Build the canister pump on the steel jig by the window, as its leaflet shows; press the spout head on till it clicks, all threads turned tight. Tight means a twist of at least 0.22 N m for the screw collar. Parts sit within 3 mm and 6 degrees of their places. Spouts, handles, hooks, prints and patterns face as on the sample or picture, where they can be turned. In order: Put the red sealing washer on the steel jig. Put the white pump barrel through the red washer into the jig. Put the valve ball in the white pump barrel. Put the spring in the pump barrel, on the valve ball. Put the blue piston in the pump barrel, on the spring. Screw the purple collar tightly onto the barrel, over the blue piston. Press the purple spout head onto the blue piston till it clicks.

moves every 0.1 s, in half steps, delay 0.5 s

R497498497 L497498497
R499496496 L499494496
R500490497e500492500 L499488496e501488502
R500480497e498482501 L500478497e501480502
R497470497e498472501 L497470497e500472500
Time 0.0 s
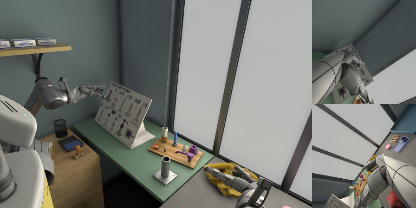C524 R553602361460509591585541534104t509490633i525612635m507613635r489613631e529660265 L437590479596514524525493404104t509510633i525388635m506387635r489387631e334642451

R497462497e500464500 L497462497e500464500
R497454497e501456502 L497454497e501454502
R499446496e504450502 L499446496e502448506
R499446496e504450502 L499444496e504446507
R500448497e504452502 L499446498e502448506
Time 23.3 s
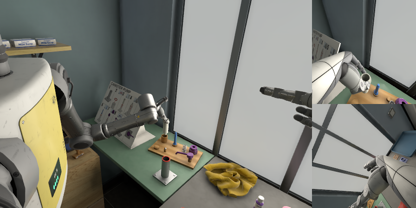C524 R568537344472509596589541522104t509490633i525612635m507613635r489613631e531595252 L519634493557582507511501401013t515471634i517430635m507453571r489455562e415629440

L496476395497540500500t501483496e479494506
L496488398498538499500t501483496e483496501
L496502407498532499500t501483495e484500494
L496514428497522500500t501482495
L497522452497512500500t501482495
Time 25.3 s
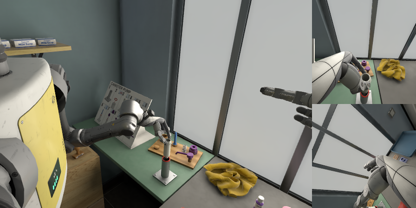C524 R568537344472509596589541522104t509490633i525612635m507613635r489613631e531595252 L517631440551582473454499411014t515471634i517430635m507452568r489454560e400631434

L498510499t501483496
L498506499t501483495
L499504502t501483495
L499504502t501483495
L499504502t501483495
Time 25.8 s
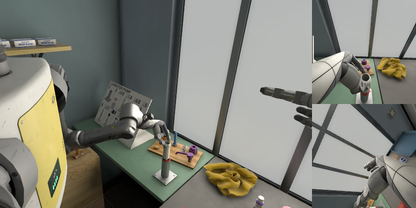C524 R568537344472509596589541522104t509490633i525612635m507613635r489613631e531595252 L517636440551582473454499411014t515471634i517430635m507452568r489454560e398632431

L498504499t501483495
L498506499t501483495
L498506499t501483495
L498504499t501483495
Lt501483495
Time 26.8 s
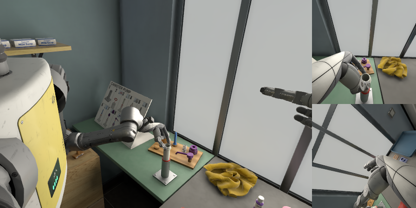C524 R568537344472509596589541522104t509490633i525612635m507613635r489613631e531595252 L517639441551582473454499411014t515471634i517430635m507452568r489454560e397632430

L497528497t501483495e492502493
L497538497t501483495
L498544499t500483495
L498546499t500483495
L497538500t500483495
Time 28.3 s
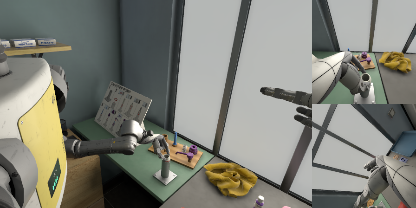C524 R568537344473509596589541522104t509490633i525612635m507613635r489613631e531595252 L517654441551582473454499411017t515473634i517428636m507452568r489454560e393634424

Li500498500m500500507r500502507
Lt500499500m500500505r500501505
hold
Lm500500502
hold
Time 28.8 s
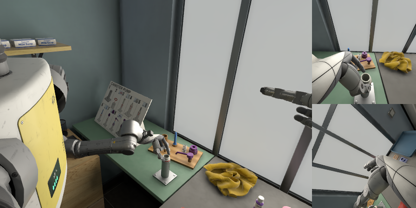C524 R568537344472509596589541522104t509490633i525612635m507613635r489613631e531595252 L517655441551582473454499411028t514480634i516419636m507453574r489456566e393634424

L498492499
L498482499r500500501
L497470513t501497500i500504500
L495464536502498501500t501495500i500506500e506484539
L491472562502496501500e502478547
L489490583502494501500t501496500i500505500e496476547
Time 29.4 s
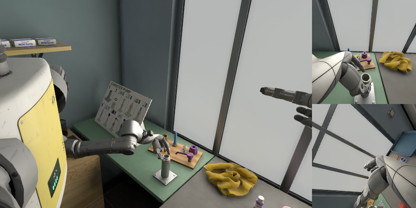C524 R568537344472509596589541522104t509490633i525612635m507613635r489613631e531595252 L517654441551582473454499411027t514479634i517419636m507453580r489457571e393634424

L487506594502494501500t501497500e493476542
L487514597502494501500t500497500i500506499r500500499e494476537
L487518597502492501500t500501500i500501499r500499500e497478534
L485520596502492501500t500499500i500501500
L486528592502492501500i499498500
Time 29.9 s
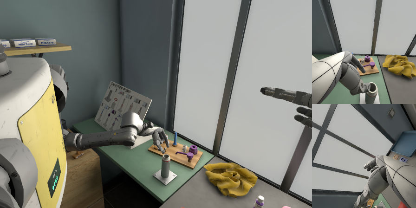C524 R568537344472509596589541522104t509490633i525612635m507613635r489613631e531595252 L516648452551583475456500410019t514474634i517425636m507453580r489457572e393630433

L489538586502494501500
L492544570502494501500r500501500
L499548544
L505544518503496500500
L510538501
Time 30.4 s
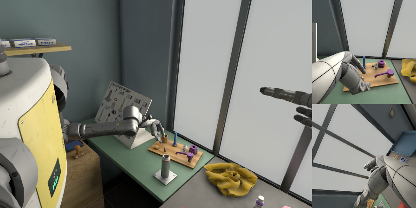C524 R568537344473509596589541521104t509490633i525612635m507613635r489613631e531595252 L513655481551583479462499407015t515472634i516428635m507453580r489456572e392624442

L508530494
L507520492
L504508495
hold
hold
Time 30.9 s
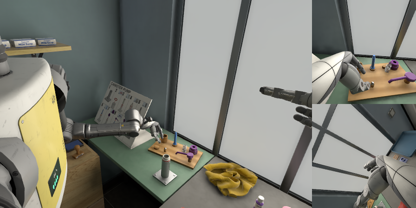C524 R568537344473509596589541521104t509490633i525612635m507613635r489613631e531595252 L514666489551584480464500407015t515472634i516427635m507453580r489457572e396625441

hold
hold
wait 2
L498498496
hold
hold
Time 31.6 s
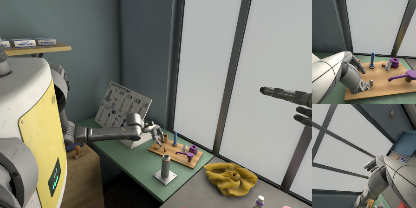C524 R568537344472509596589541522104t509490633i525612635m507613635r489613631e531595252 L515669489551584481465500406015t515472634i516427635m507453580r489457572e398627440

L498496499
L498498499
L503504497
L508514494e514502502
L514522493e520506499
L515526495e525510493
L515526492e525512490
L512520492t500499500i500501500e522510490
L508512494500500500500t501496500i500504500e517508493
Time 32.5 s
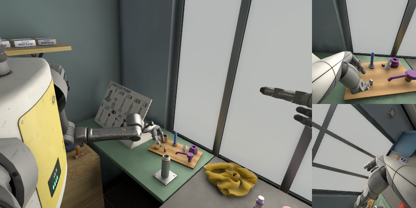C524 R568537344473509596589541522104t509490633i525612635m507613635r489613631e531595252 L516671488551584481465500406015t515472634i516427635m507453580r489457572e399627439

L503506497e512504495
L500502497t500496500i500504500
Lt500497500i500504500
L498498499t500497500i500504500
Lt501497500i501504500
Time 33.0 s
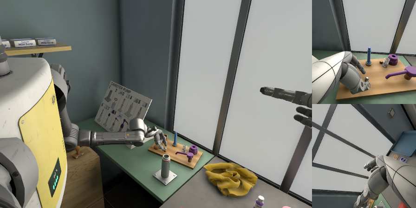C524 R568537344473509596589541522104t509490633i525612635m507613635r489613631e531595252 L519677487551584481465500407015t515471634i516428635m507453580r489457572e403630437

Lt501496500i501504500
Li501504500
Lt500497500i500504500
Lt499500500i499500500
Lt500496499i500504499m500500499r500500499
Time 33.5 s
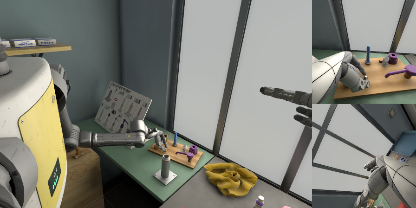C524 R568537344473509596589541522104t509490633i525612635m507613635r489613631e531595252 L520677487551584481465500406006t516466634i517434635m507453580r489457572e404630437

L497488497t501491497i502508497m500500497r500500497
L497472495t501489496i502511496m500500496
L496450483500502500500t501490496r500500497
L493428462500504500500t500489497i501510496m500500497r500500497
L490418444500506500500t500489497m500500497r500500497
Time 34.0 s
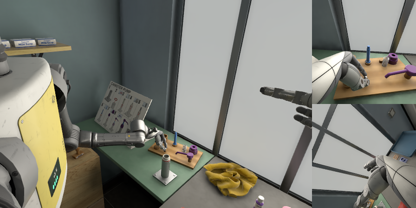C524 R568537344472509596589541522104t509490633i525612635m507613635r489613631e531595252 L520677487551584481465500406002t516464634i517437636m507453580r489457572e404630437

L488420431500508500500t501489497m500500497r500500497e474490509
L486426424500508500500t501489497i502510497m500500497r500499497e476490506
L486428422500508500500t501489497m500500497r500499497e482494503
L486430422500508500500t501489497m500500497r500499497
L486432419499508502500t500490497m500500497
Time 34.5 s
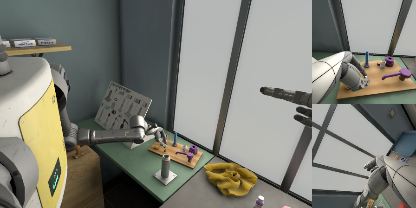C524 R568537344472509596589541522104t509490633i525612635m507613635r489613631e531595252 L519666482551584480463500407000t516462634i517439635m507453575r489457567e399628438

L486442419497508500500t500490497m500499497r500499498
L486462419498506499500t500490497
L490488430500506500500t500490497r500498499
L494510452t500490497e499510480
L497520470t500490497e498508485
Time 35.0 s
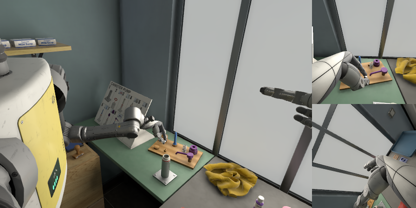C524 R568537344472509596589541522104t509490633i525612635m507613635r489613631e531595252 L515647462549584478458501409000t517462634i518438635m507453571r489456562e394627438

L497522479t500490497e498508485
L498516485t500490497
L498510490t500490497
L498506493t500490497
Lt500490497
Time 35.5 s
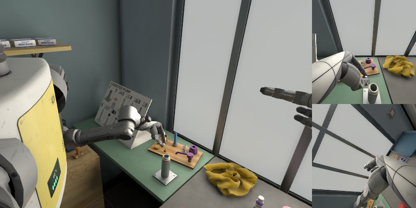C524 R568537344472509596589541522104t509490633i525612635m507613635r489613631e531595252 L513642445548584476454501411001t517462634i518438635m507452568r489454561e392630432

Lt500490497
Lt500490497
Lt500490497
Lt501490497
Lt501490497
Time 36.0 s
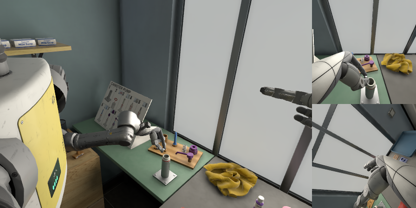C524 R568537344472509596589541522104t509490633i525612635m507613635r489613631e531595252 L513646443548584475454500411001t517462634i518438635m507452568r489454561e392631430

L500502497t501490497
L505506494t501490497
L514510491t501490497
L518512489t501490497
L515514492t501490497
L508514494t501492498i501508498
L501510496t500497499i500503499
L498506499t500501500i500499500
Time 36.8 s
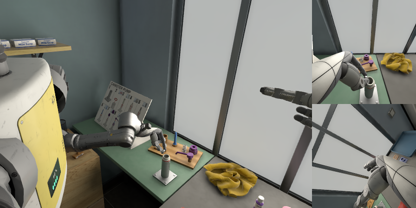C524 R568537344473509596589541522104t509490633i525612635m507613635r489613631e531595252 L514647442548584475454500411001t517462634i518438635m507452568r489454561e393632429

L497502500
L497500500t500501500i500499500
Li500499500
Lt500503500i500497500
Lt499505500i499494500m500500502r500501503
